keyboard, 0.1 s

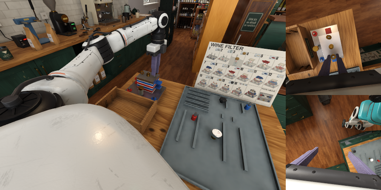R 482 86 -254, 0 100 0, -59 0 81, 128. L 70 352 601, 0 100 0, 55 0 84, 23. Base. Head 54 41. Camera 505, 0 66 75, 100 0 0

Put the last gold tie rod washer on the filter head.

L> f2 x6
